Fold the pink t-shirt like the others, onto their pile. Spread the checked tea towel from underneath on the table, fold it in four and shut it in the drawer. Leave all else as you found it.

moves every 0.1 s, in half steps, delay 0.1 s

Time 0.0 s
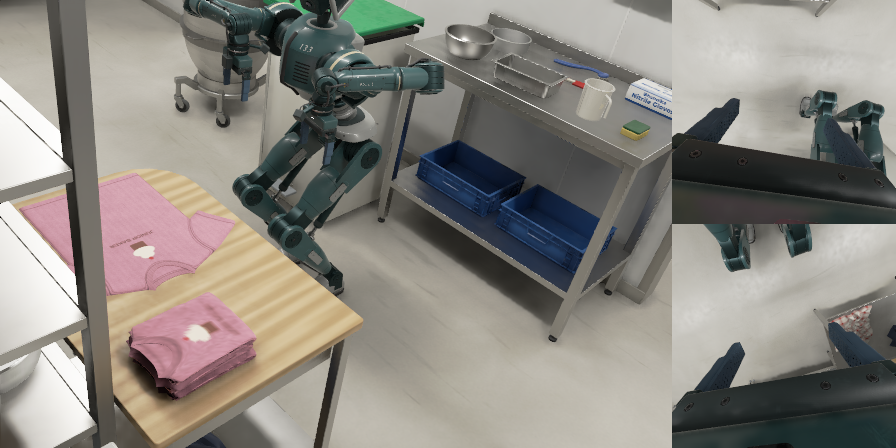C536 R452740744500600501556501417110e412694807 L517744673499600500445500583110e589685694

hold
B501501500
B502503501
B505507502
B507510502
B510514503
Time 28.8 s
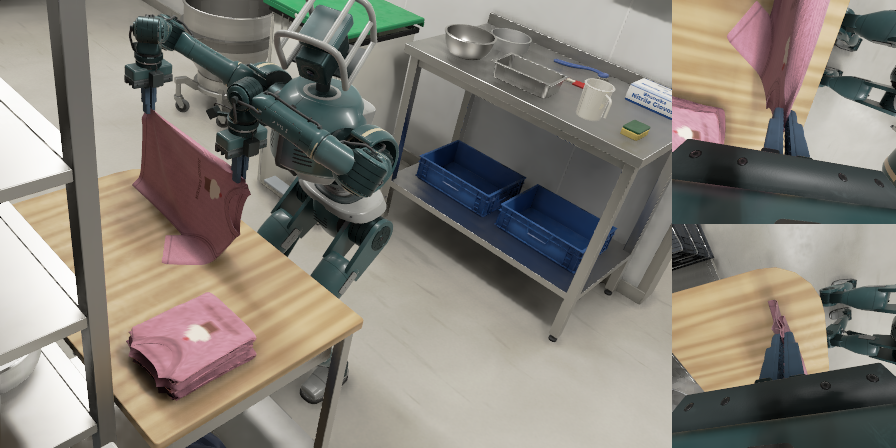C536 R408715654499600500572501569004e405687725 L473714586499600500572500569004e540681556

R540446515e523460511 L540446515498500501500e531470514
R540446515499500503500e526458514 L542448514e537464518
R541450517499500503500e526462514 L542450516496500501500e537464520
R544450520497500503500e524470512 L543448518497500503500e534472517
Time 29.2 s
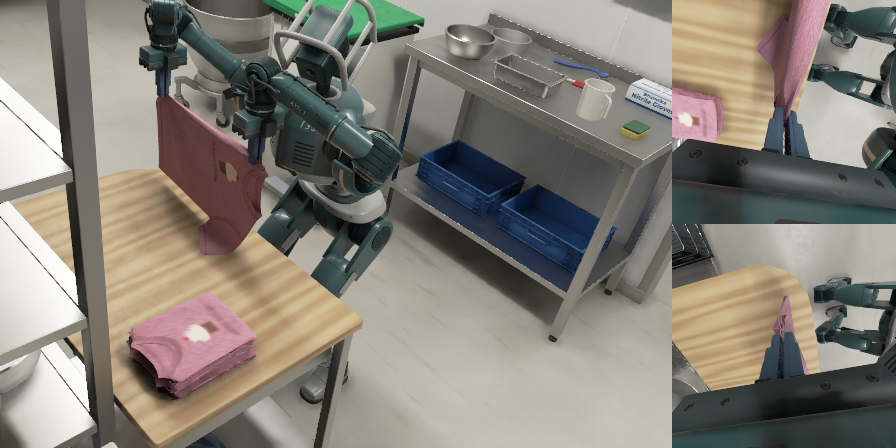C536 R417703658498600498573503569004e410678728 L483701590498600498572502569004e548673560

R544452520e518476508 L541452519497500503500e528482513
R546452519497500503500 L543452518497500503500e528484513
R546452519 L546454519e528484513
R546454521497500503500 L546454521497500503500
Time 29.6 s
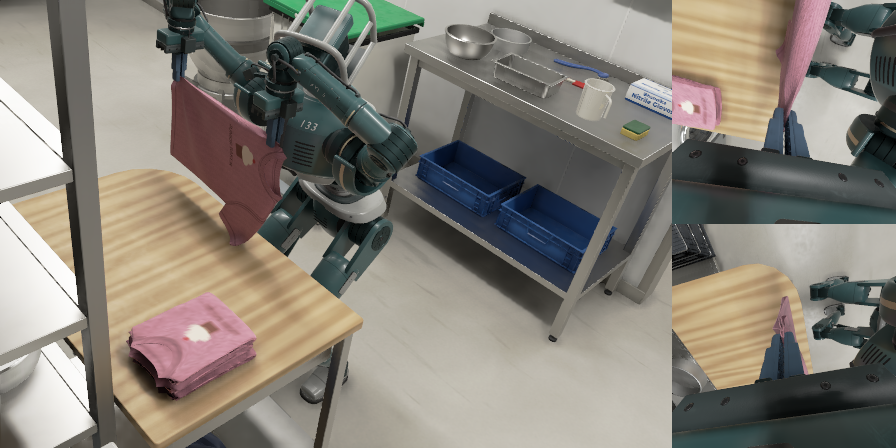C536 R425694662496600496572506569004e414673730 L491693593496600496572505569004e554670563

R544458520497500503500e526474512 L544456520497500503500
R537466518497500503500e526476514 L536464516496500501500e525484516
R526474514e522480513 L526474514498500501500e526482518
R514488508 L514488508
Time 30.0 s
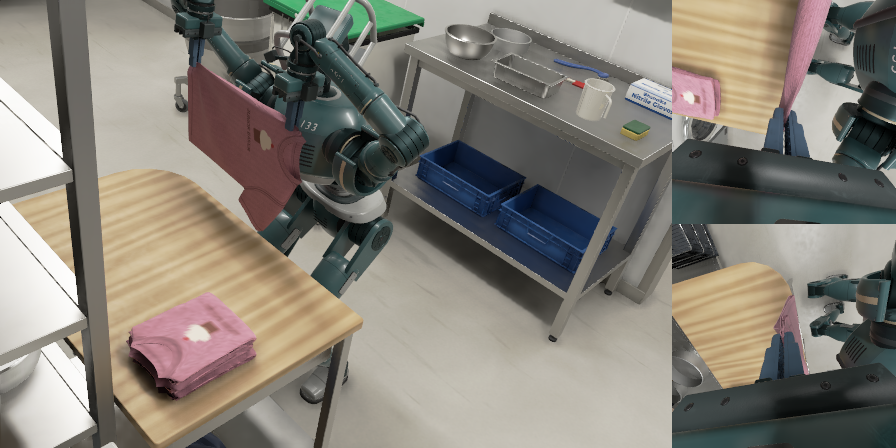C536 R434685666493600494572509569004e419668732 L500684597494600494572508569004e560666566

hold
R499500498
hold
hold
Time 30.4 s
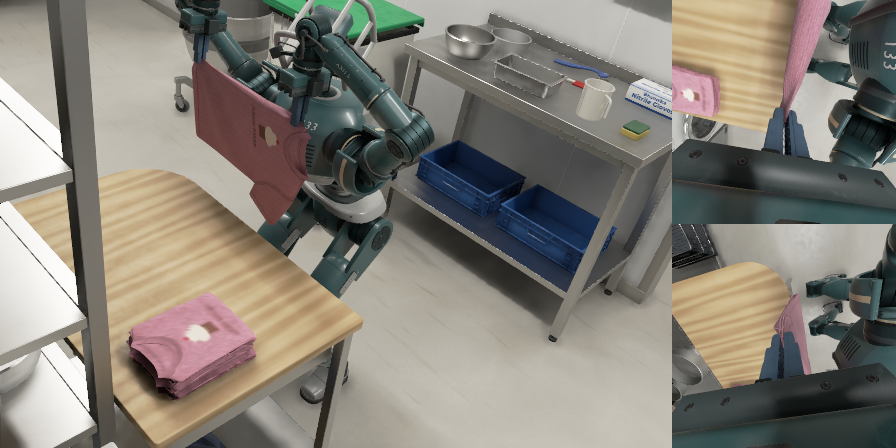C536 R435684666494600494572509568004e420668732 L501683598494600494572508569004e560666567

hold
hold
hold
hold
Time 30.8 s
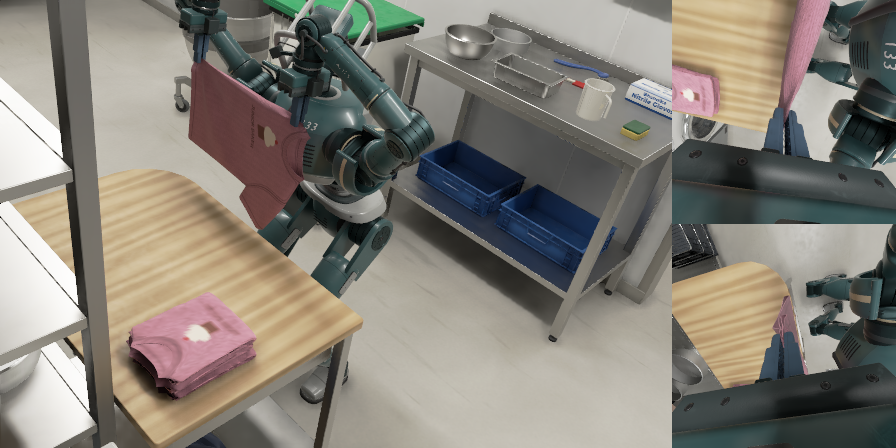C536 R435684666494600494572509569004e420668732 L501683598494600494572508569004e560666567

hold
hold
R497510497 L497510497
R493522494 L493522494
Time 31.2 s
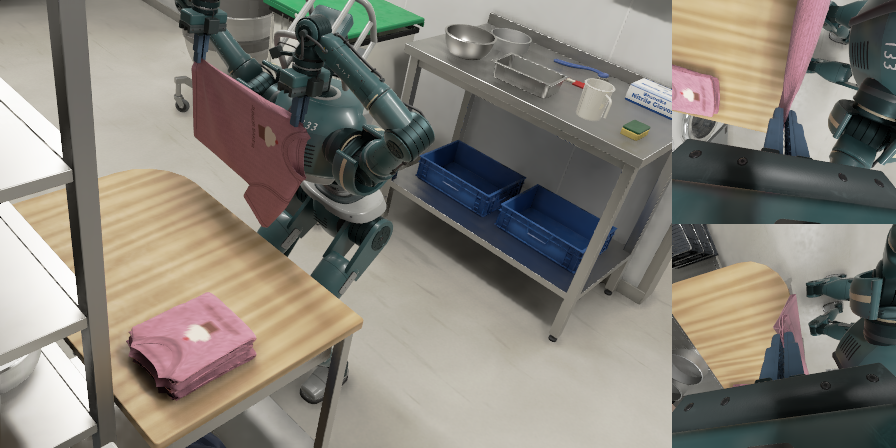C536 R435684666494600494572509569004e419668732 L501683598494600494572508569004e560666566

R488536490502500499500 L489536487502500499500
R484544485501500497500 L484544485501500497500
R480548480501500497500 L480548480501500497500
R477546479e488514496 L477546479502500499500e497518486
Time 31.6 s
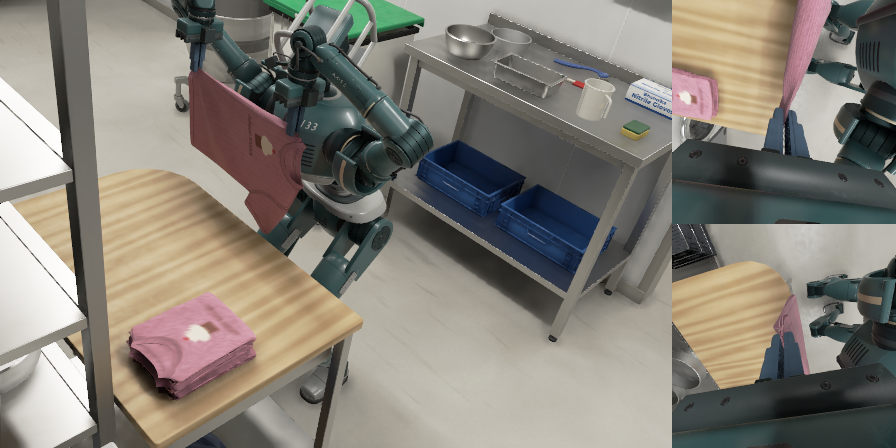C536 R432692664495600495572507569004e416672731 L498691595495600495572507569004e559670563

R474544476502500499500e489510493 L476544477502500499500
R474542476 L476542475502500499500
R471540475501500497500 L473540474501500497500
R470540473 L470540473
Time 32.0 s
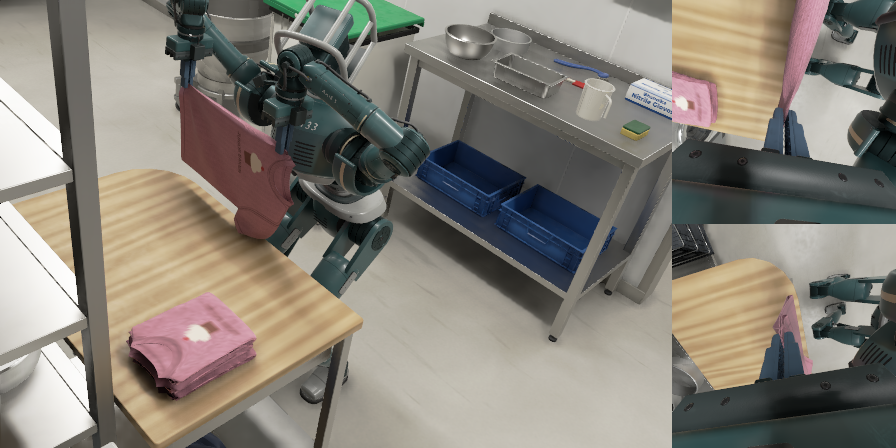C536 R427702659496600496572506569004e413674729 L493701590496600497572505569004e557674560

R470538471502500499500 L470538473502500499500
R470536471502500499500 L470536473502500499500
R470534471 L470536471
R468536471e491506482 L468536471
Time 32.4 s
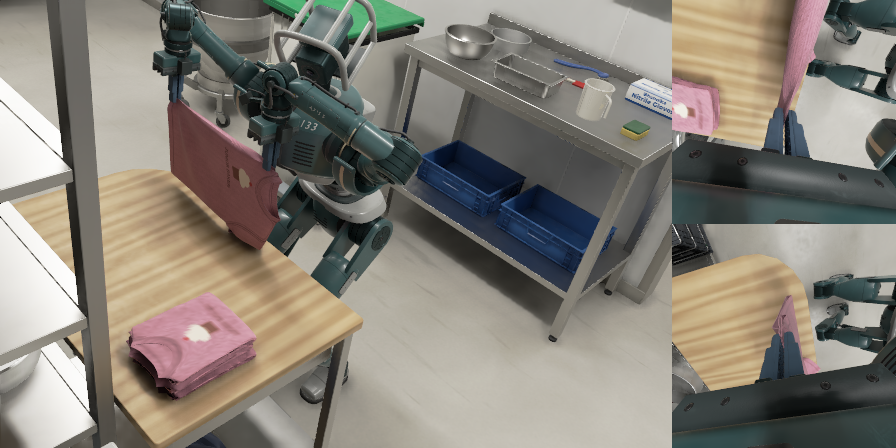C536 R421710653497600498572504569004e410677725 L487709584498600498572503569004e554677557

R467536470499500498500 L467536470502500499500
R469534469501500497500 L470534471e483510496
R467534470 L470534471
R470532471 L470534471499500498500
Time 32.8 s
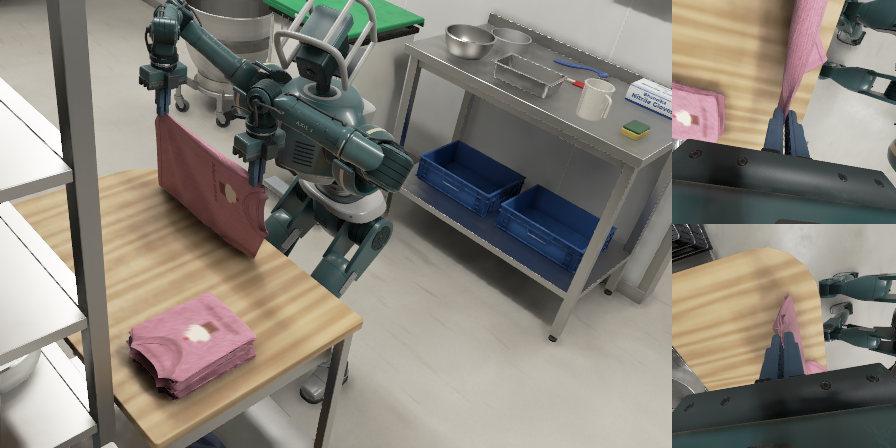C536 R413719645499600499572502569004e408678720 L479717577498600499572502569004e550680556

R470532471500500500500 L469534469
R467536470 L467534470502500499500
R468536471502500499500e492506473 L468534471
R468536471e494506472 L470536471
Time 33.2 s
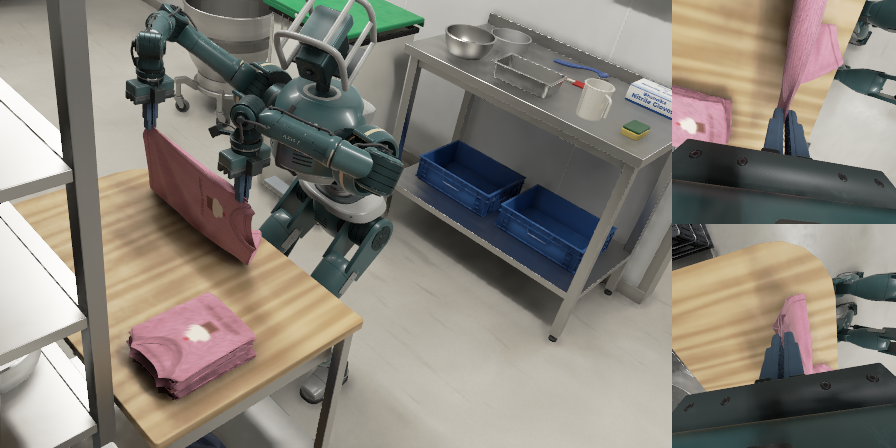C536 R407725640499600499572501569004e406681715 L473724571500600500572501569004e545684554

R470534471e492510473 L470538471500500500500
R470538471499500498500e491514471 L470538471
R470538471 L470538473501500497500
R470538473502500499500 L470538473
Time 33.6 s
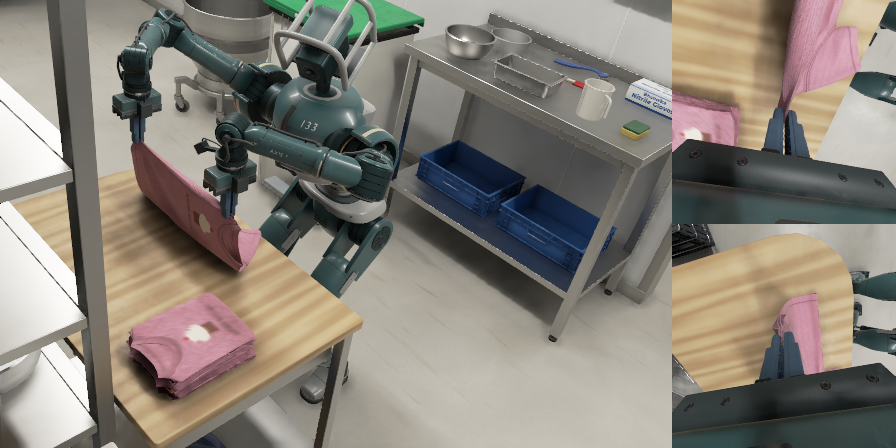C536 R401733634500600500572500569004e404683709 L467731565500600500572500569004e540688553

R470538473 L470538471
R470538471 L470538471e477512500
R470536471500500500500 L470538473500500500500
R470536473 L470536473502500499500
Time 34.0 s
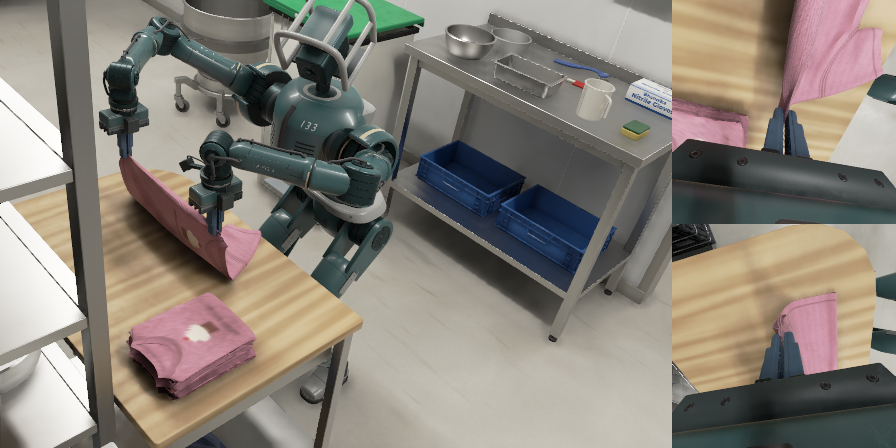C536 R395741628500600501572499569004e403687701 L460740559501600501572499569004e534691553

R469538473501500497500 L470538473
R470538471 L470538473
R470538471e499516464 L470538473500500500500
R470538473 L470538473
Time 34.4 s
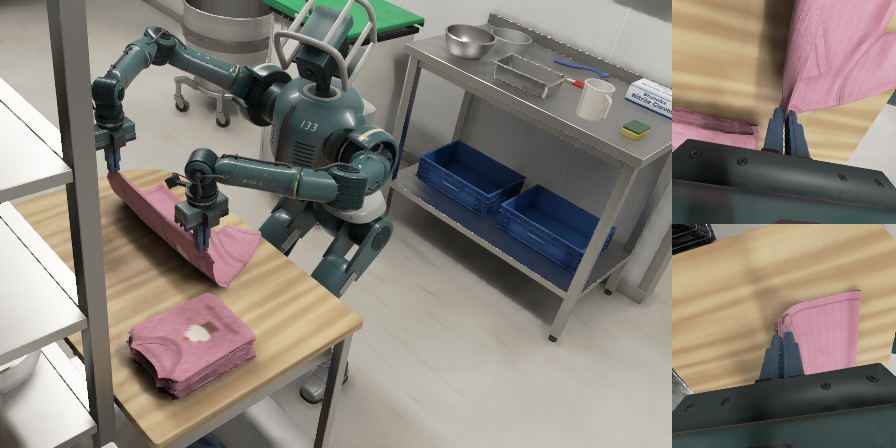C536 R388749622502600502572497569004e402691694 L454748553502600502572497569004e528695553

R470538473500500500500 L470538471
R470538473502500499500 L470538471499500498500
R470536473 L470538473
R470538473 L470538473502500499500
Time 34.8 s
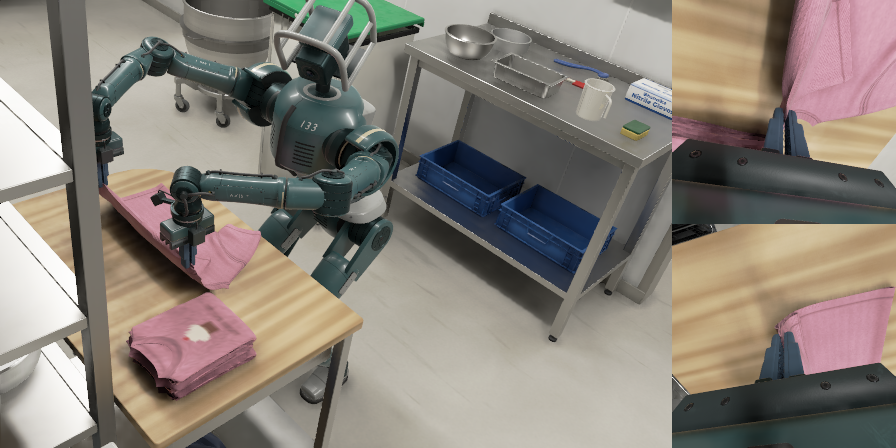C536 R382757616503600503572496569004e402696686 L448756547503600502572496569004e520701555

R470538473500500500500 L472538472e464520512
R470538471 L470538473
R470538471 L470538473
R470538473500500500500 L470538473500500500500
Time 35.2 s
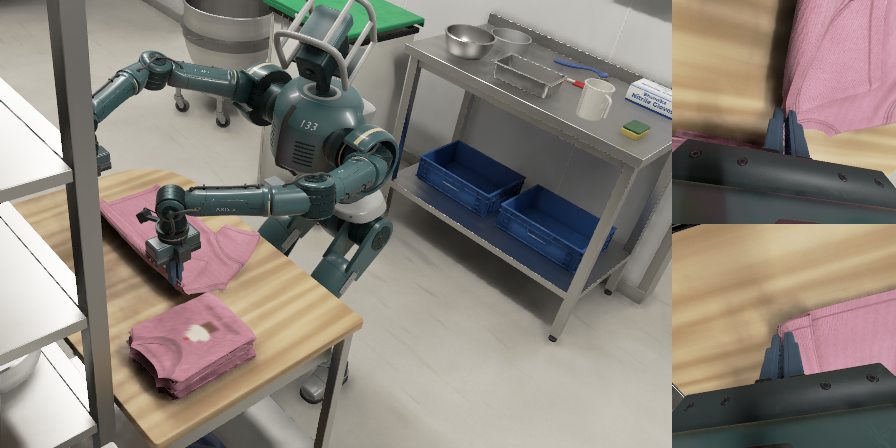C536 R376765610503600503572496569004e404703676 L442764541503600503572495569004e512706557

R474530478 L476530475
R482522486500500500500 L483522483
R491510493 L490510491
hold
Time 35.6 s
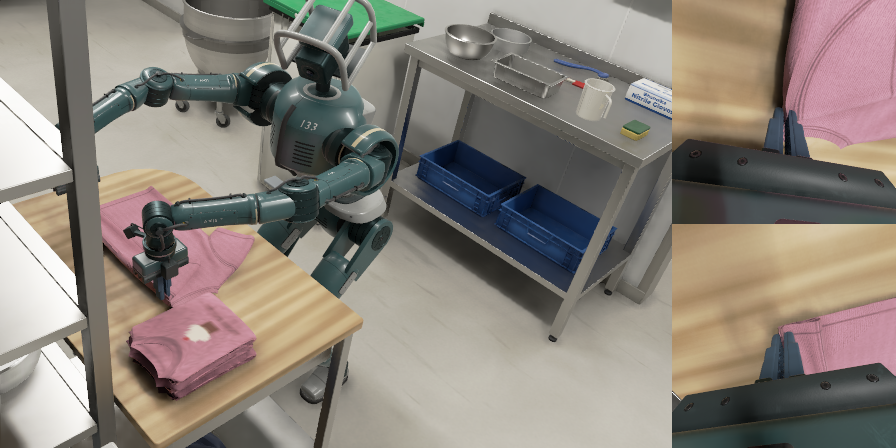C536 R371771606504600503572495569004e406708669 L437770537503600504572495569004e506711561

hold
R500500500
hold
R500500500500500500510 L500500500500500500510
R497500499500500500504 L499500498500500500503
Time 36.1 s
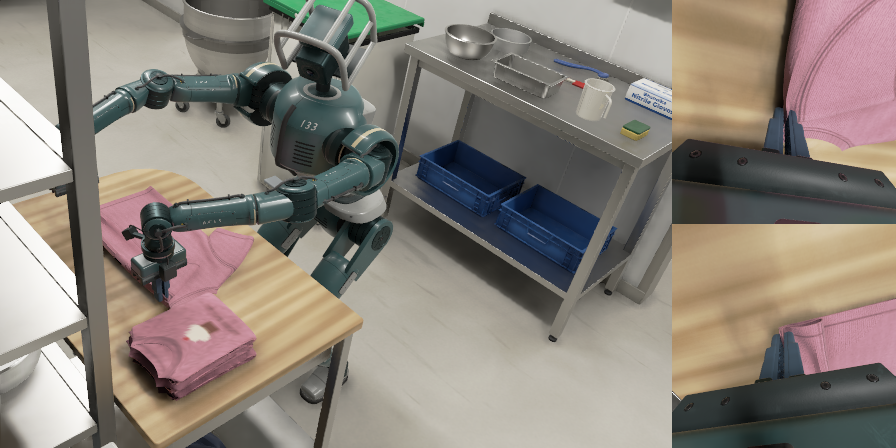C536 R371771606503600503572496569006e406708669 L437770537503600503572495569004e506710561

R496500495500500500503 L497500497498500501506
R495500493499500503500 L494500496
R493500494497500503516 L493500494499500503512
R492500495 L493500492499500503500
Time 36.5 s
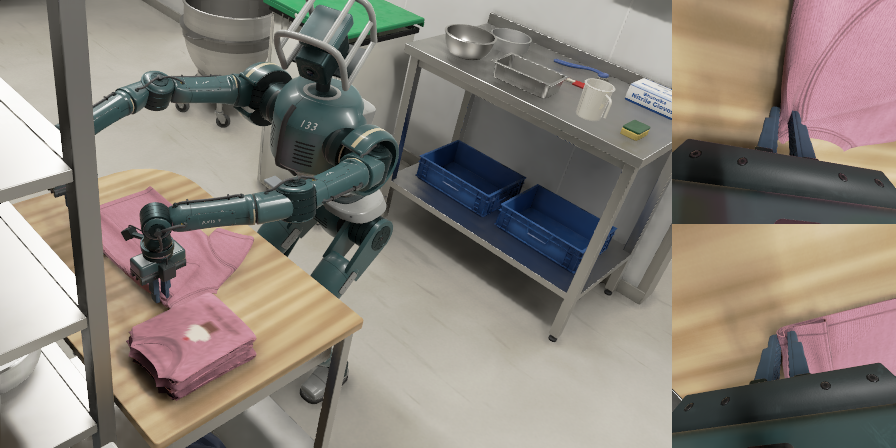C536 R371771605502600502572497569018e407709668 L436770536503600503572496569018e505711562

R491500493499500503509 L493500492497500503509
R494500489497500503500 L491502493
R493500492497500503505 L493500492497500503505
R494500496 L494500496
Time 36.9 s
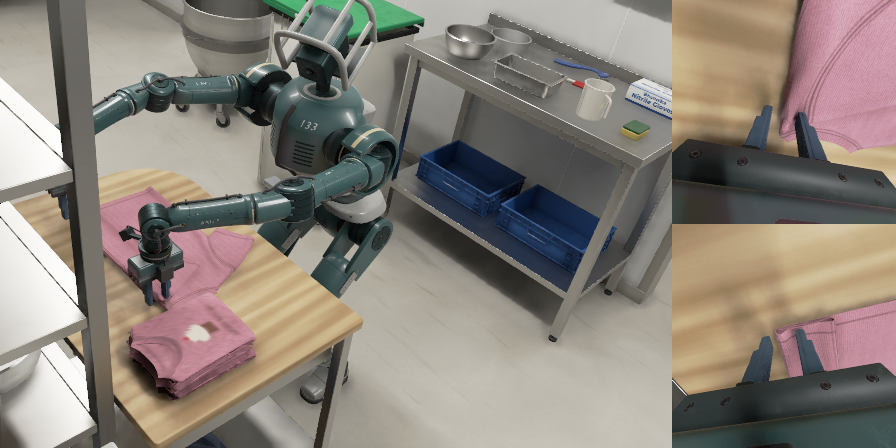C536 R369771603500600500572500569035e408710667 L435770534501600501572499569035e504711562

R497500497 L497500497
hold
hold
hold
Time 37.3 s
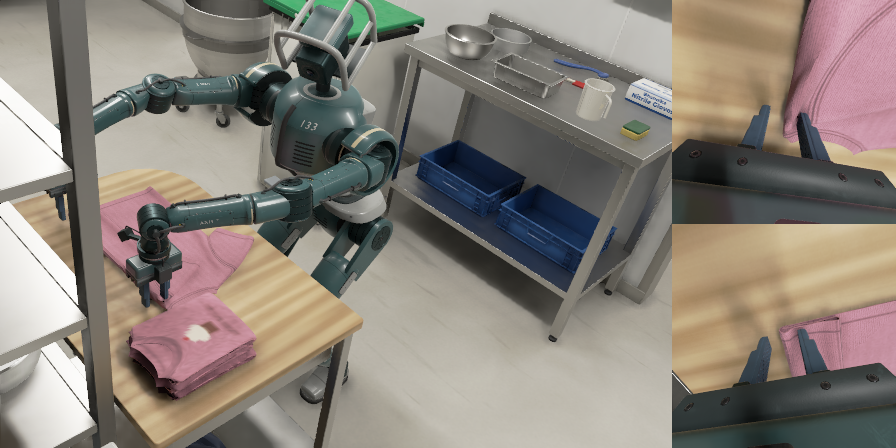C536 R368771602500600500572500569036e408710666 L434770534500600500572500569036e504711563

R500484500 L500482500
R501464502 L501464502
R507442506e499462515 L507442506
R514436514e494452530 L515434518
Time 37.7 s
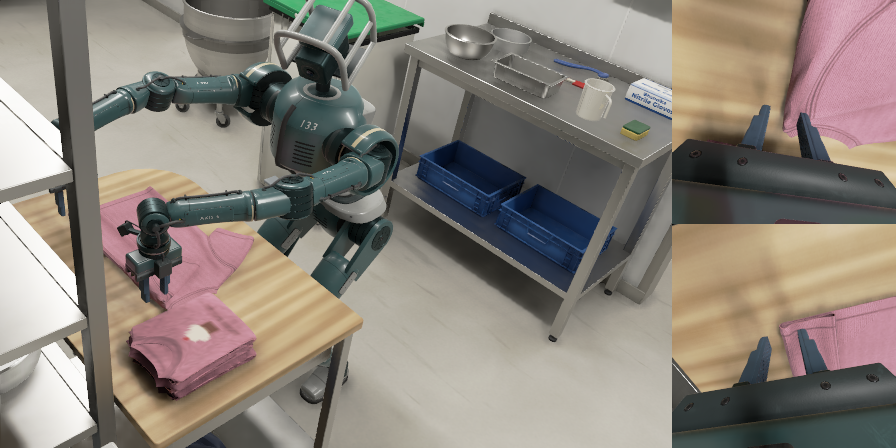C536 R369764603500600500572500569036e408706667 L434763535500600500572500569036e505708562

R527450526e484452553 L527446539e549454477
R537474537 L540470560e565458469
R543488541 L548486570
R545492541 L548490572
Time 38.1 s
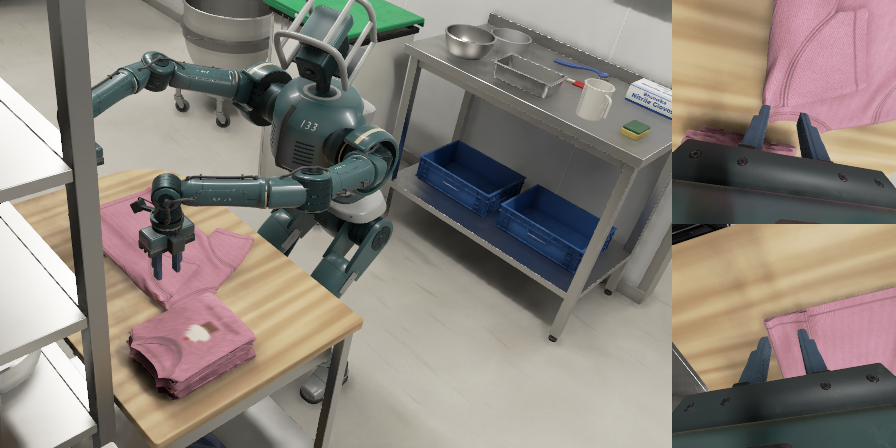C536 R377757611500600500572500569036e404697680 L443755547500600500572501569036e517700557

R545494541 L546492572
R545496541 L547494574
R543498541500500500500e493480556 L546496572e540480492
R544498543e496480553 L547498574
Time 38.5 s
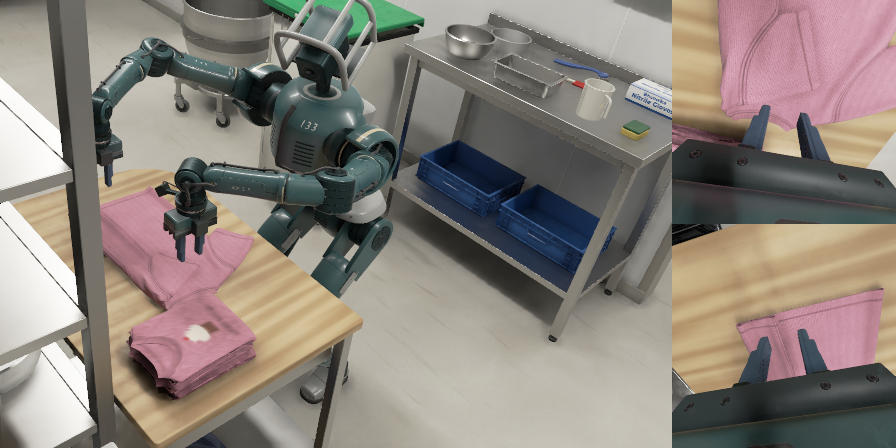C536 R385756618499600500572501569036e401694692 L451754560499600500572501569036e527696553

R546500543e496488553 L547500574
R546504543e497494548 L546504572
R545510541e498496546 L546510570
R543514541e498498541 L546516570
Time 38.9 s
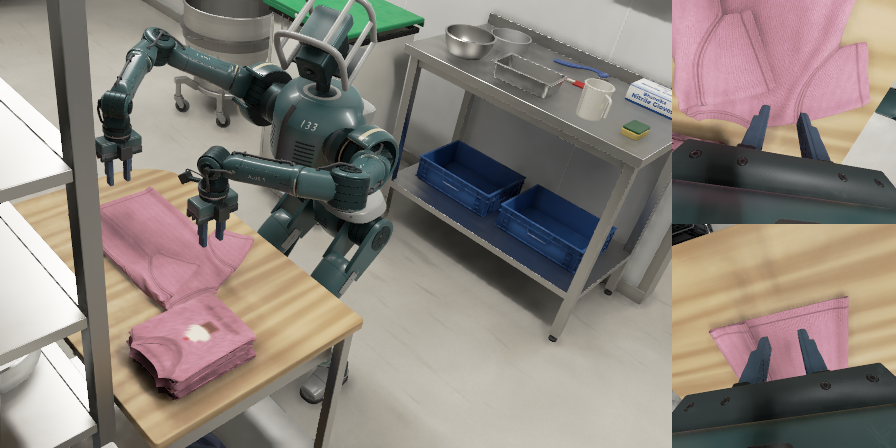C536 R395757628499600500572501569036e401692702 L461755576499600500572501569036e533693552

R543522540e498502539 L545522569501500497500
R543526540e497508537 L544528567
R543530540e498508535 L544532565
R542530538e499508530 L540534562
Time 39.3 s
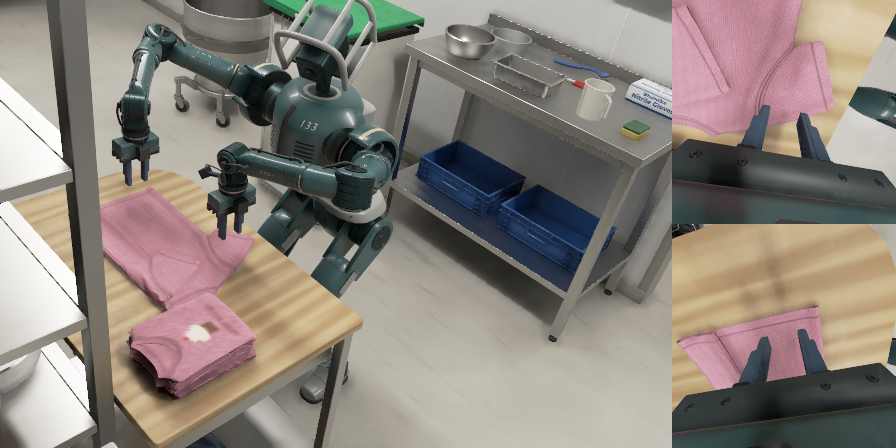C536 R404762636499600500572501569036e400693710 L470760590500600500572500569036e534693552

R534526528e500506522 L534530549
R525522521 L524524536
R512512510 L511512519
hold
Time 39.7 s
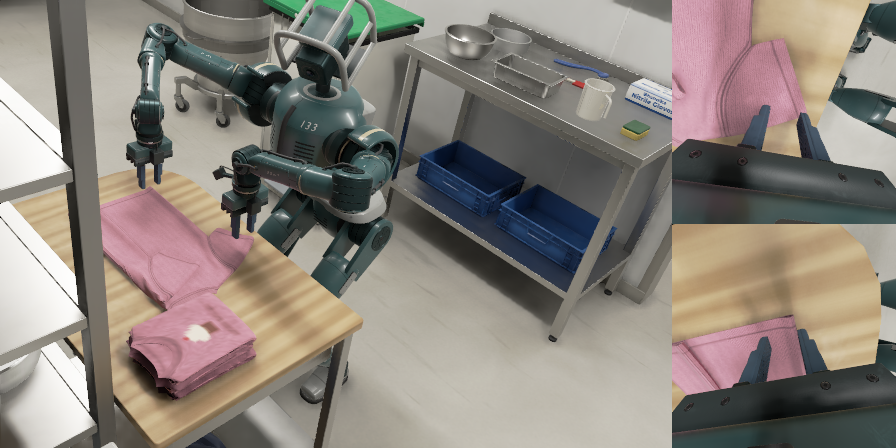C536 R409767641499600500572501569036e400694714 L476765598500600500572500569036e533694552

R500500500 L500500500500500500500
hold
R500500500500500500497
R500504500 L500504500
R501510502500500500494 L502510499500500500496
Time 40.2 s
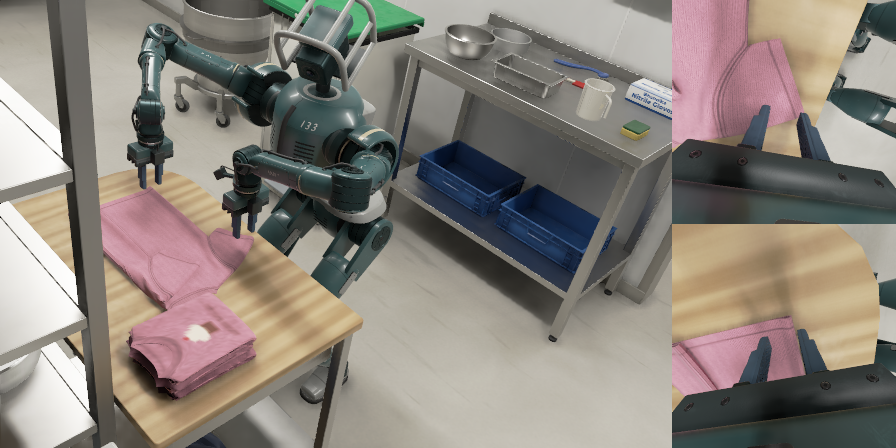C536 R409767641499600500572501569033e400694714 L476766598500600500572500569036e533694552

R501518502 L504518500
R503522501 L504522500
R503524501 L503526501
R500524500 L500524500
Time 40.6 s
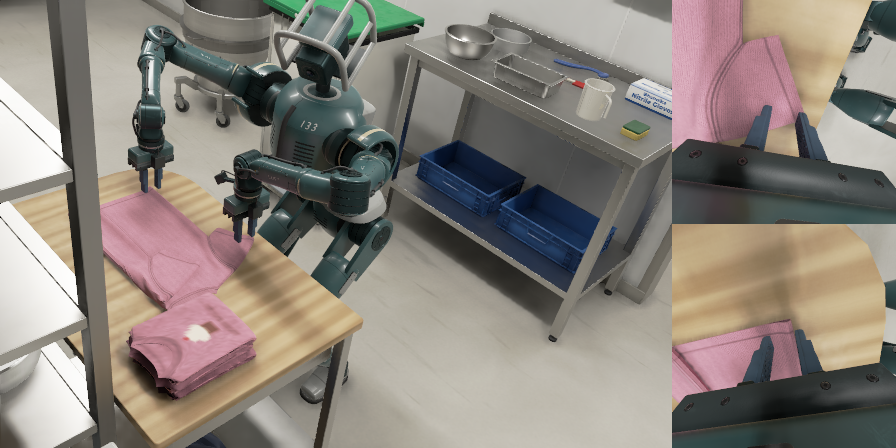C536 R410771641499600500572500569030e399696713 L476770598500600500572500569032e532696551

R500520500 L500520500
R500514500 L500514500
R500508500500500500497 L500508500
hold
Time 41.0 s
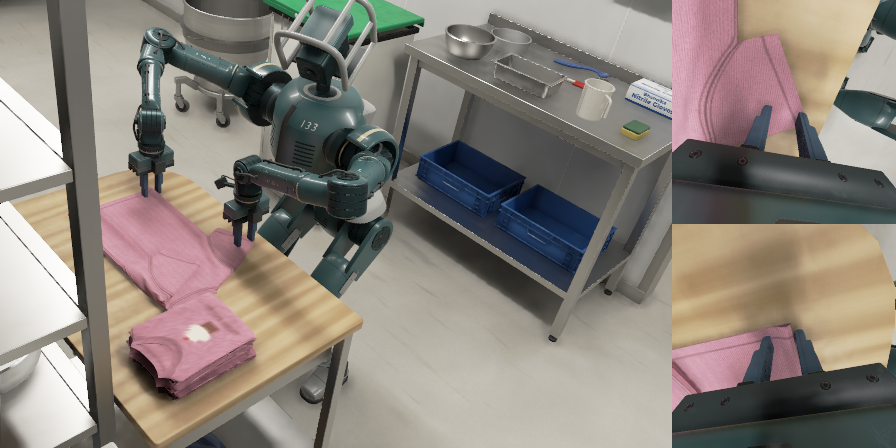C536 R409774641499600500572501569027e399697713 L476772598500600500572500569032e532697551

hold
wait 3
R500506500501500497497 L499508498502500499495
R497506499501500497492 L497508497502500499490
L497508497
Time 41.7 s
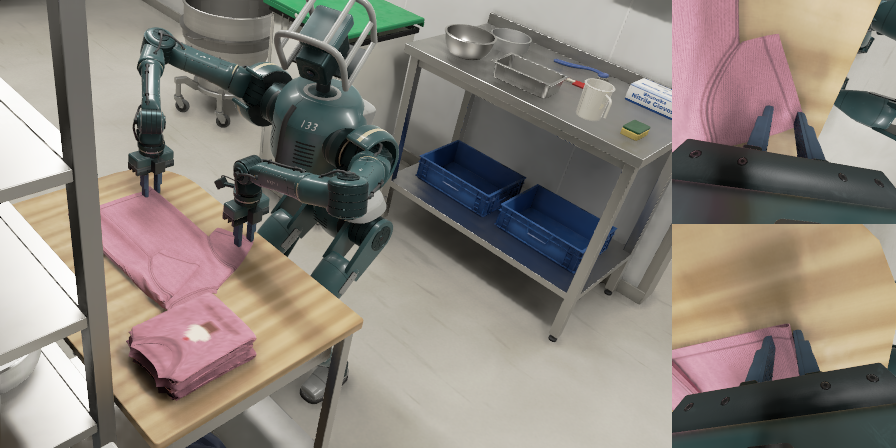C536 R409774641499600499572501569019e399697713 L476772598499600500572500569022e532698551

R499506498502500499497 L499508496499500498495
R497506499 L496508495
R497506499499500498496 L497508497499500498495
R497506497 L496508495
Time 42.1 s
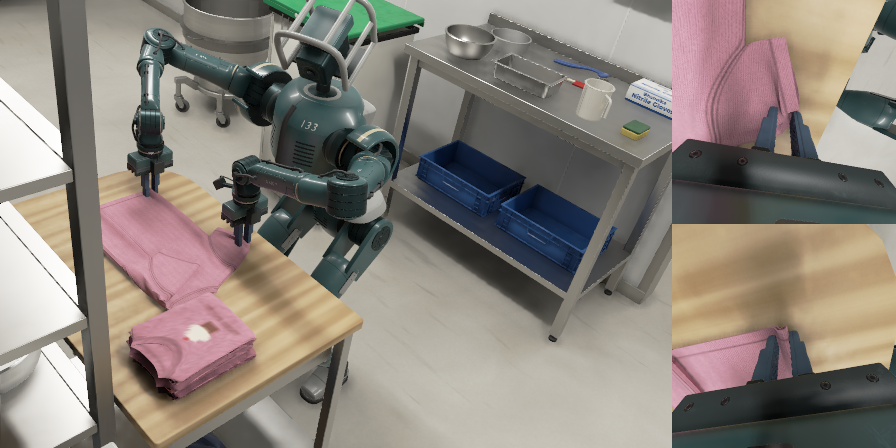C536 R409774640499600499572501569012e399697713 L475772597500600500572500569013e531698551

R497506497502500499497 L499508496502500499496
R497506497502500499500 L496508495
R497506499502500499497 L496508495500500500497
R495506498 L496508495
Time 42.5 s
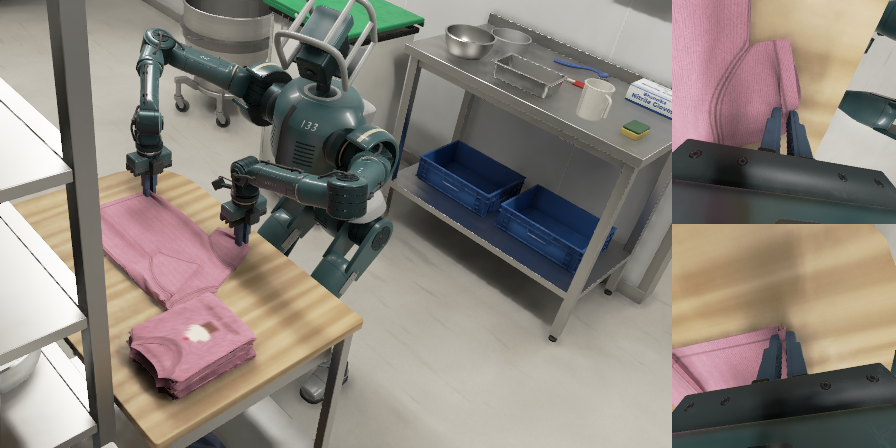C536 R408774640499600500572501569004e399697712 L474772597500600500572500569004e532698551

R497506497500500500503 L499508496500500500503
L499508496
L499508496
R498506501501500497495 L499508496499500498495
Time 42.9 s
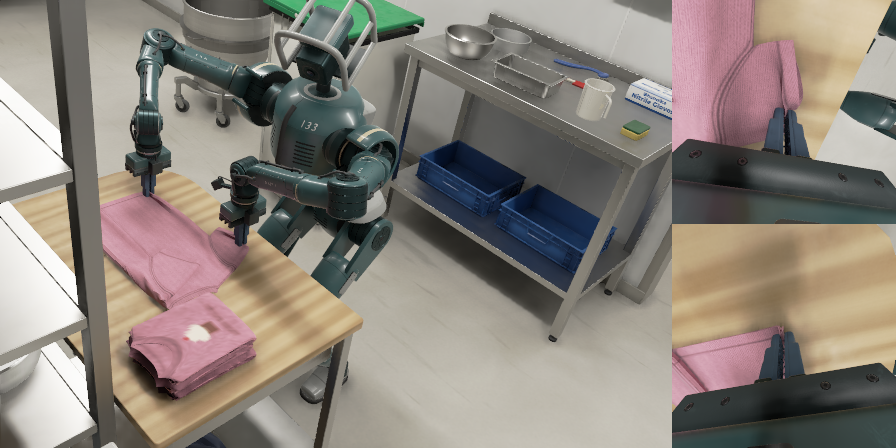C536 R408774640499600499572501569004e399697712 L474772597499600500572500569004e532698551

hold
hold
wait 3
R497502499 L499498498
R497496499 L499486496
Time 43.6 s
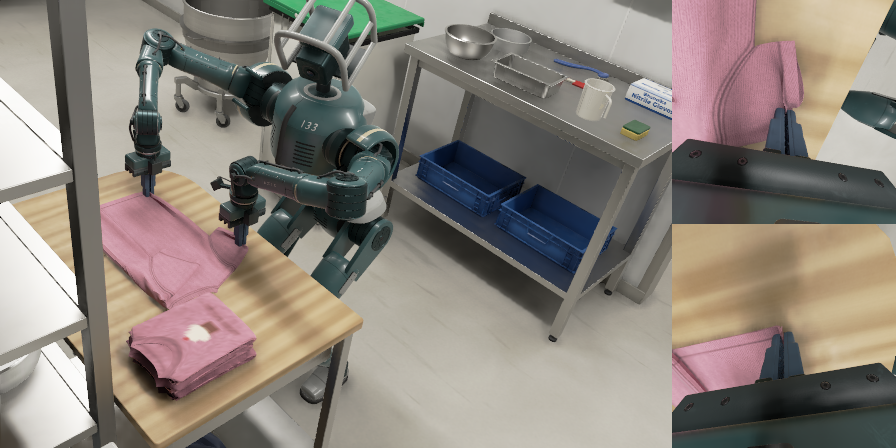C536 R408774640500600500572500569003e399697712 L474772596500600500572500569002e531698551

R497488499 L493470494
R496480500e503486503 L491456493
R495478498 L489454489
R494480496 L486456486
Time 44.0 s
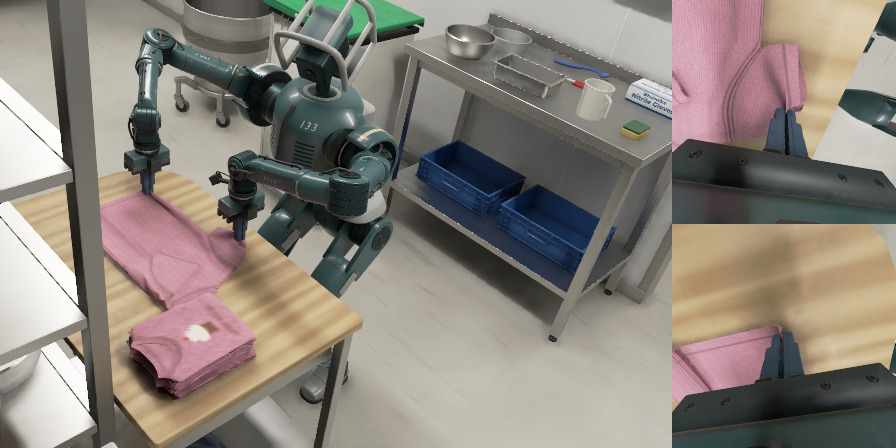C536 R407771639500600500572500569003e399695712 L473765595500600500572500569002e533695552

R493482492 L481458484e504480505
R493484492502500499500 L478460482502500499500e500482506
R490486491503500497500 L476464477
R490488491506500493500 L476470475503500497500
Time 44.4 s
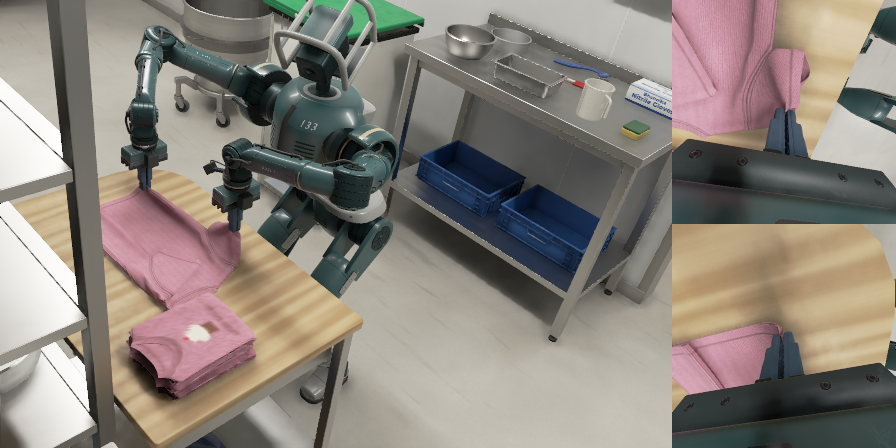C536 R406767638501600501572499569003e400694710 L469756591500600501572499569002e533692553

R490490491508500493500 L471472475503500497500
R488490490508500493500 L470474473503500497500
R488492490508500493500 L470478471503500497500
R489492489507500491500 L468482471503500497500
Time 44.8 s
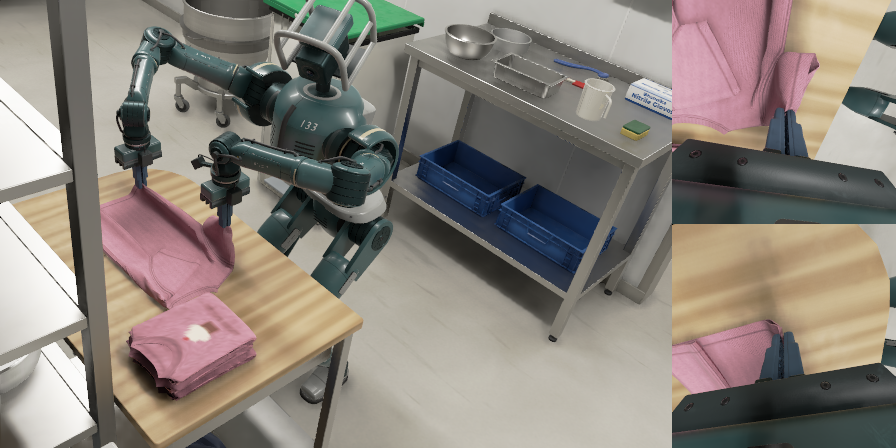C536 R403765636506600506572492569003e399694706 L463750586503600503572496569002e530691554

R489496489507500491500 L467488470504500494500
R487498488507500491500 L466492468504500494500e474500510
R487500488510500492500 L466498468505500496500
R488500490510500492500 L466502468505500496500
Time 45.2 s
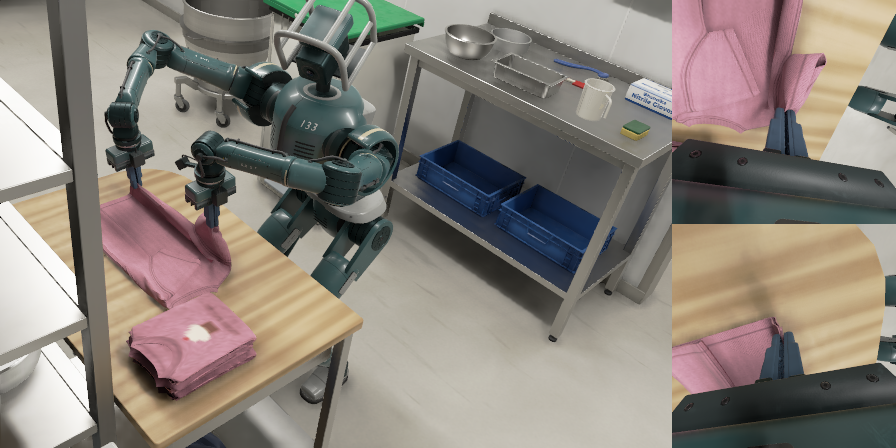C536 R401764633512599512571483568003e400695700 L456748579507600506572491569002e525692556

R490502491508500493500 L466508468506500493500
R490502491507500491500 L466512468506500493500
R490504491507500491500 L467516470504500494500
R490506491507500491500 L468518471504500494500
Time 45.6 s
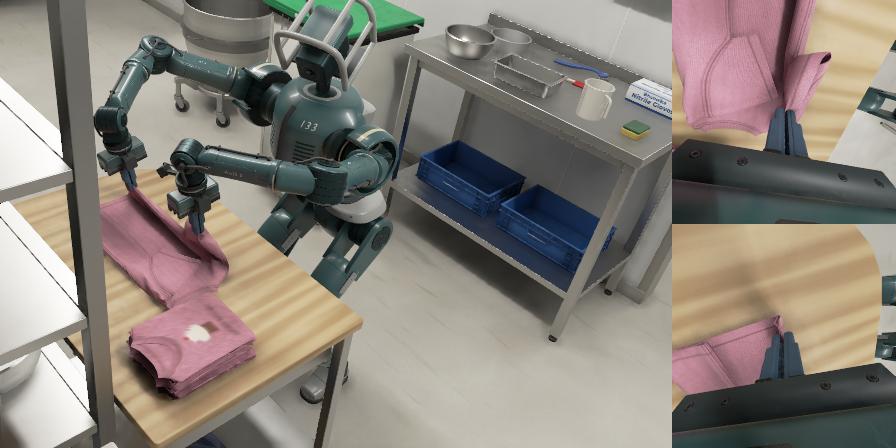C536 R398764631519597518570474567003e400697694 L449750572511599511571484568002e517696557

R490506491510500492500e505506468 L468520471506500493500
R491506493510500492500e504508466 L470522471506500493500
R493506492509500490500e504512466 L470524471506500493500
R491508493509500490500e506512466 L470526473504500494500
